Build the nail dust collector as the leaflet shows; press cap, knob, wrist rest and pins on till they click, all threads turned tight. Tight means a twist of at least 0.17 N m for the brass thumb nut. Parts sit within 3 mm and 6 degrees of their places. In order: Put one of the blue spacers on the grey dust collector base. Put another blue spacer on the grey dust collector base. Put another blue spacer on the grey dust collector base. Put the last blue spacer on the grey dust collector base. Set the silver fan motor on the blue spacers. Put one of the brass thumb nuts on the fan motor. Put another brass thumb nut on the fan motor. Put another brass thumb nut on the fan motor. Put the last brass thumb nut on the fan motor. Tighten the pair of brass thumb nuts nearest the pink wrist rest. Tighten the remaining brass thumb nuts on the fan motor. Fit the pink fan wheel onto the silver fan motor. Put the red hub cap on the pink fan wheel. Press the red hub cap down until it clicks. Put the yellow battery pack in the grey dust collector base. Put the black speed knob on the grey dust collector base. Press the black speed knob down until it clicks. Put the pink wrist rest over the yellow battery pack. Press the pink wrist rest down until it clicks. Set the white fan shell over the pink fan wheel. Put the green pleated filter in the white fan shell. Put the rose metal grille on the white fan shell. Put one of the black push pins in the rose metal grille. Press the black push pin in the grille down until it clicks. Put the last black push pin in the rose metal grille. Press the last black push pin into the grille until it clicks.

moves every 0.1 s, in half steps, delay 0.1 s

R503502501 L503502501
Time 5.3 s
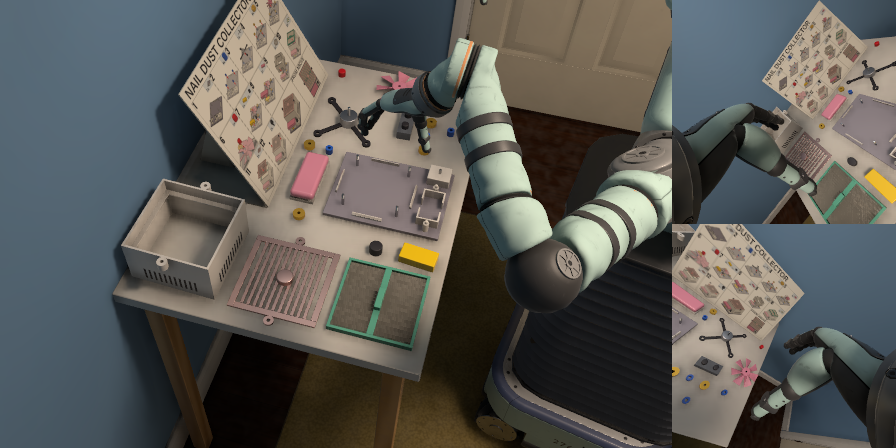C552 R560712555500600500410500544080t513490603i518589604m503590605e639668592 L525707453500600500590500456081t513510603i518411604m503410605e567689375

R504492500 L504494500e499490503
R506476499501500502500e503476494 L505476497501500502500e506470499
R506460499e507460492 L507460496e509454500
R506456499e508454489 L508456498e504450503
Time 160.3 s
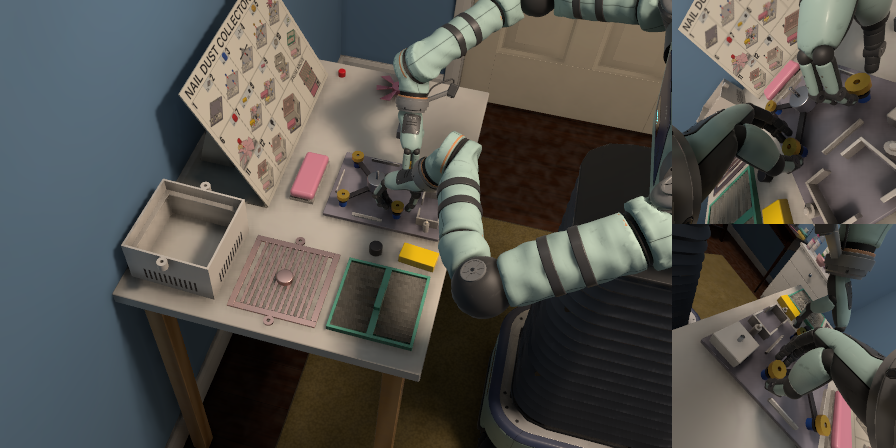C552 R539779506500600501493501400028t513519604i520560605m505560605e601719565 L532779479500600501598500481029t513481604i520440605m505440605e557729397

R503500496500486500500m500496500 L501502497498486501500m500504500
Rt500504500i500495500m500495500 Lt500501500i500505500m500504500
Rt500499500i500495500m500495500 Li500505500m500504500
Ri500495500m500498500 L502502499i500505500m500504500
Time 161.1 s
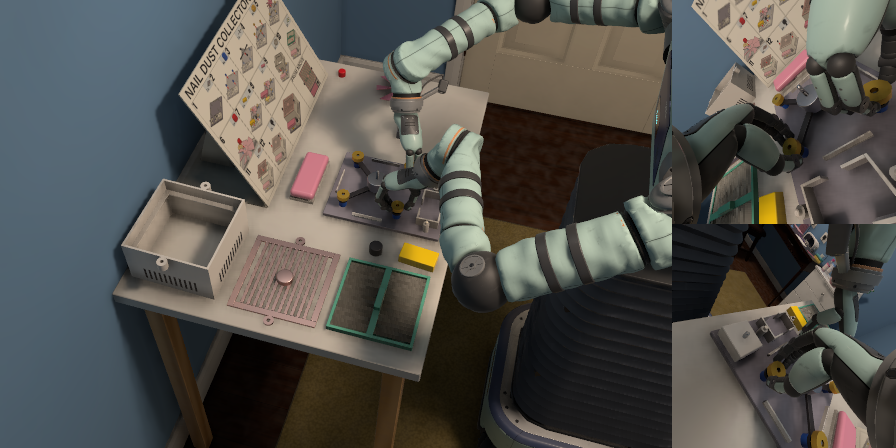C552 R539779505500600500497500400018t513524604i520554605m506555605e598720561 L532780479500600500599499485021t513480604i520446605m505447605e558732401

R503500501500600500500t501512497i499493498m499494498 L504500500500598500500t501488497i499507498m500506497
R503500501498594501500t501513496i498492498m500493497 L503500501500596500500t500488497i499508498m500507497
R504502498498592501500t501514496e518506516 L504502498501594497500t500488496i499509497m500508496
R505502497498594501500e525556500 L504502498501596497500m500508497
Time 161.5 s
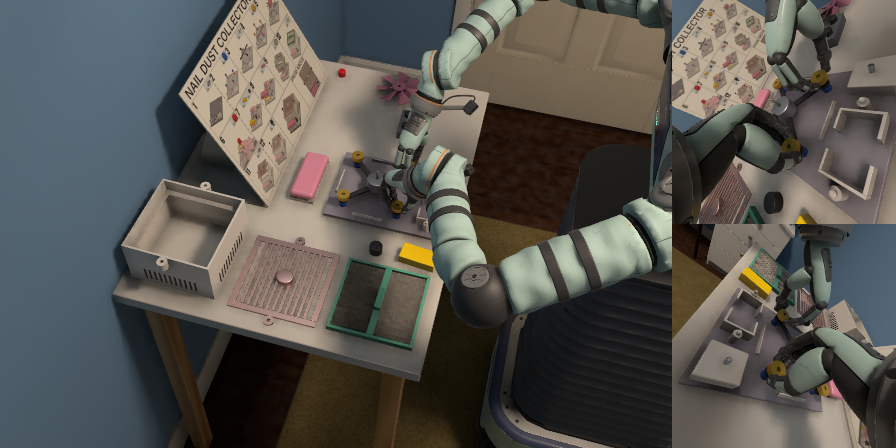C552 R540779505501600501432502427017t513525604i520554605m505555605e604714571 L532780479500600498564499423017t514477604i520448605m505447605e555724390

R502500499499596503500 L504500498502596499500t499488497
R500500500501598502500 L501500497500594500500i498507498
R502500499501600502500 L501500497500596500500
R502500499501604502500 L501500497501604497500
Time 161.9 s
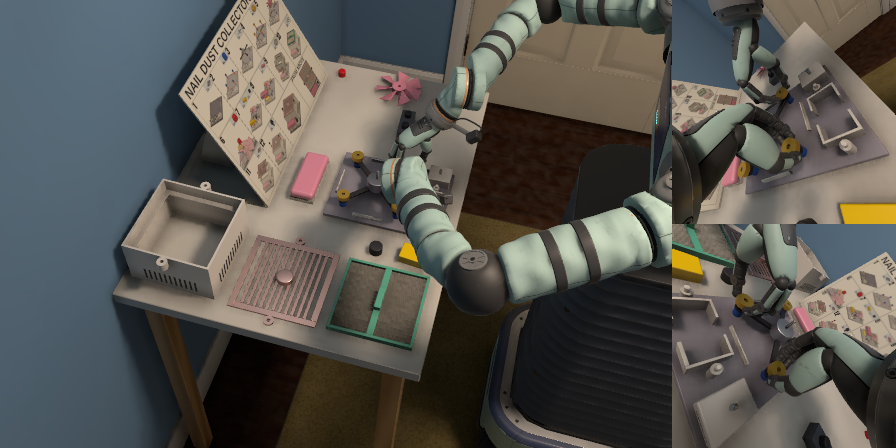C552 R540779505501600500400501491017t513525604i520554605m505555605e607726568 L532780479499600498497498400017t514477604i520448605m505447605e553715389

R500500500500594500500t501509497i499494498m500495498 L502500499503596496500t499492498i499506498m500506498
R500500500500558500500t500502500i500499500m500499500 L502500499504558498500t500499499i500502499m500502499
R502500499503508501500t500499500i500501500m500501500 L503500501500508500500t500501500i501500500m500499500
R502500499502448499500t500499500i500502500m500502500 L502500499498450501500t500502500i500499500
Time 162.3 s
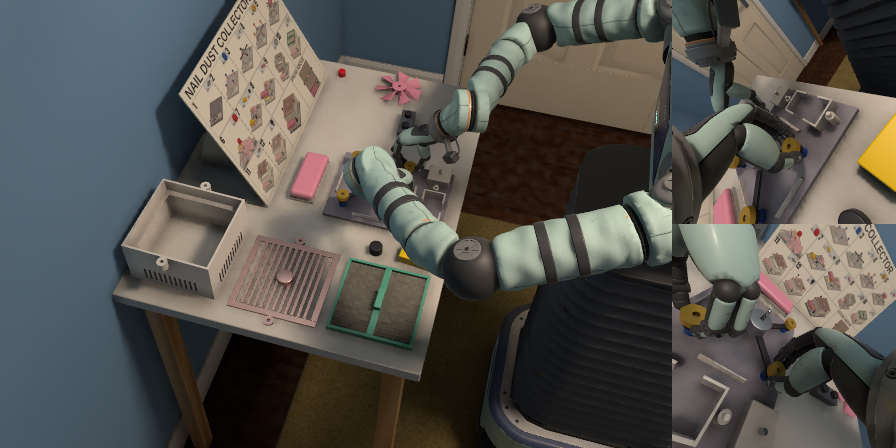C552 R539779505500600500410500543019t513523604i520554605m505555605e603734557 L532780479500600501447500415018t514477604i520447605m505446605e553720399

R502502499500408500500t500499500i500503500m500503500 L502500499498408501500t500502500i500498500m500498500
R503500501498402501500t500498500i500503500m500503500e520450557 L502502499500402500500t500502500i500497500m500498500
R501500502498408501500t500498499i500504500 L502502499502410499500t500503500i500497499m500497499
R500502500499408498500i500502500 L504502500502412499500t500502500i500497500e510520481
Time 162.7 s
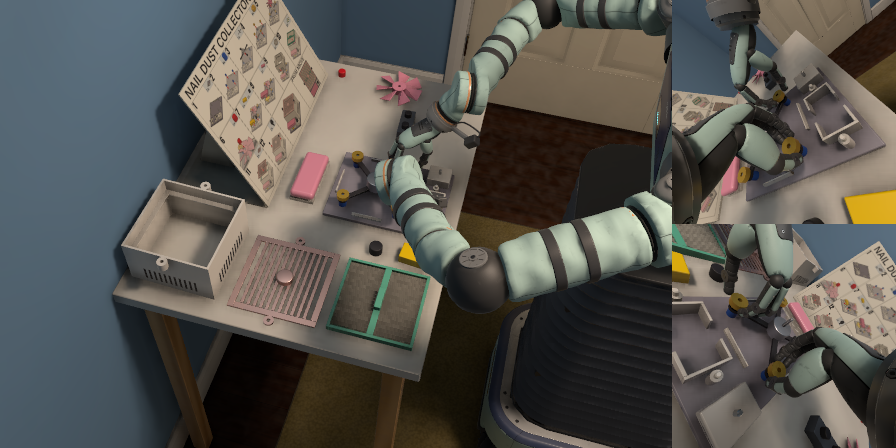C552 R540779505500600501401501483024t513521605i520557605m505558605e607728567 L532780479499600499506499400023t514480604i521444606m505444605e552715390

R502504499499402498500t500498500i500502500m500501500 L503502501500404500500t499501500i500496500m500497500e521564489
R502500499498398501500 L499500498501396502500
R500496500496400502500m500501500 L497498499501398502500
R498496501497400499500 L500500500499398503500i499499500
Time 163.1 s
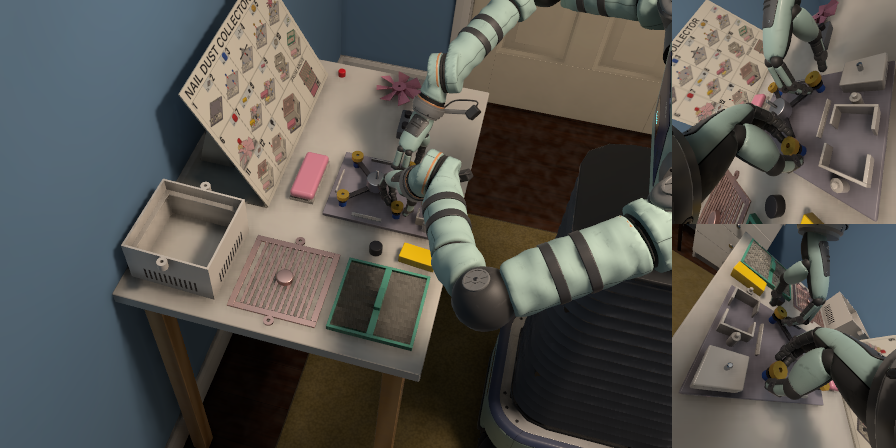C552 R540780505501600502438502421028t513519604i520560605m505559605e606718571 L532779479501600499571499429028t513481604i521440605m505441605e556723388

R500498500497396499500 L500502500498394501500
R504500498497402499500t500503500i500497500m500497500 L502502499498400501500t499498501i500504500m500503500
R503500496498442501500t500505500i500495500m500496500 L502502499497442504500t499496501i500505500m500505500
Li500505500m500505500
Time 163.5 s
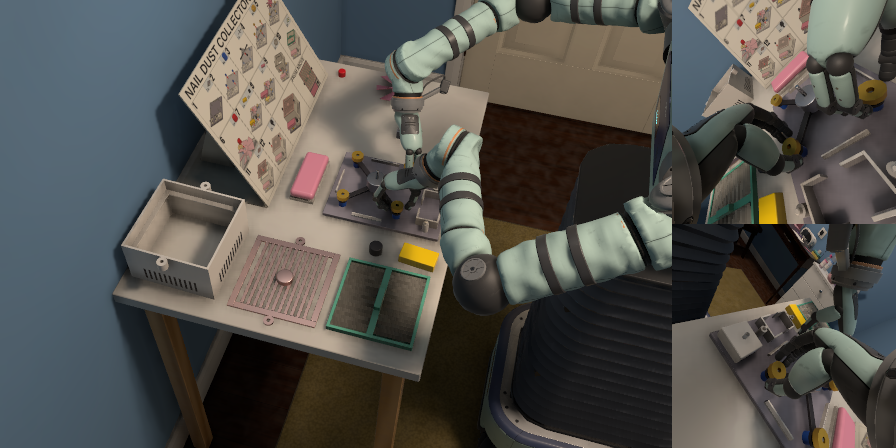C552 R539779505500600500505500400026t513520604i520558605m505558605e599720562 L532779479501600500600499493026t513480604i520441605m505442605e558733401

Rt500504500i500495500m500496500 L504500498498500501500t500495500i500505500m500505500
Rt500499500i500495500m500496500 Lt500500499i500505500m500505500
R502502499500502500500i500495500m500496500 Li500503500m500501500
Rt500505499i499498500m500499500 Lt501492498i499503499m500503498
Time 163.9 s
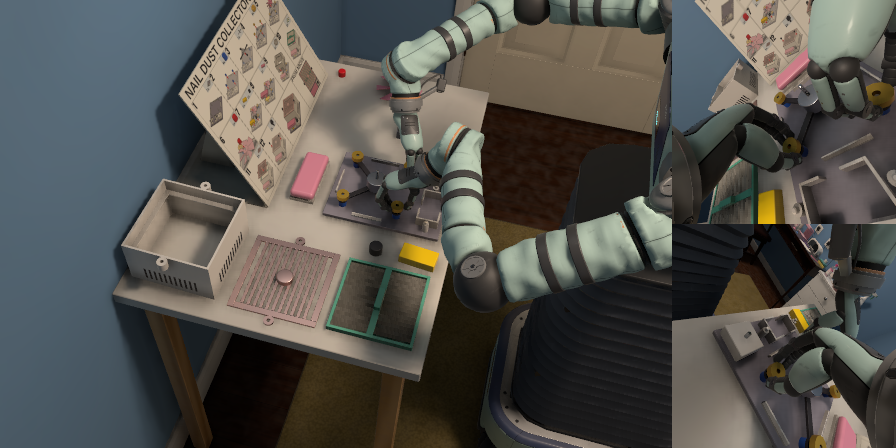C552 R540779505500600500508500400020t513522605i520554606m505555605e598721561 L532779479500600500600500495020t513478605i520446606m505446606e559734403

R501502502500512500500t501513497i499497499m500498499 L504502498500510500500t501485496i499505498m500505497
R501502502500550500500t501519494i498494497m500495497 L504502500501552497500t501484496i499506497m500506497
R501502502502588499500t501514496i499493497m500495498 L503502501501590497500t501488497i499506498m500505498e485456435
R503502501500600500500t502514496i499491497m500494498 L503502501500602500500i499507498m499506498
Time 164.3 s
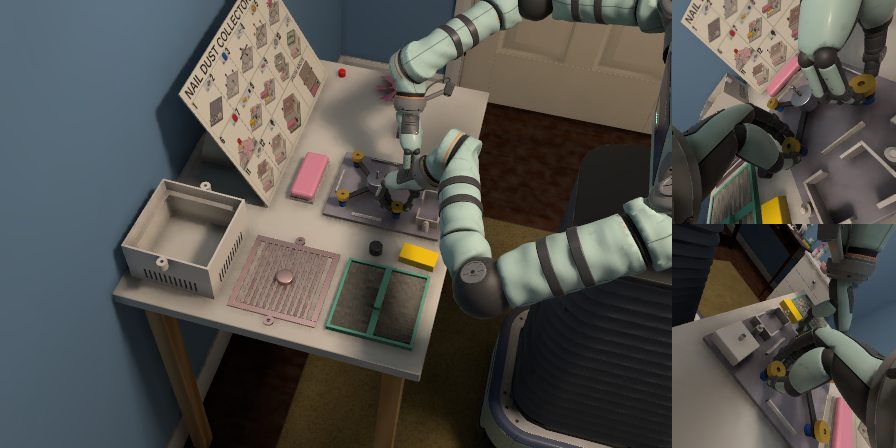C552 R539780505501600501481501402017t512525604i520554606m505554605e600720564 L532780479501600499595499469017t512476604i520446605m506446605e558732399

R504502500499598503500t503515496i498489497m500493498e521472534 L504502498501602502500t502487497
R504502498500596500500e520508516 L504502498502600499500t502486496i499508497m499507497
R504502498500598500500i498490497 L504502498501602497500t502485496i499509497m500508497
R502502499498600501500m499493497 L504502498501600497500
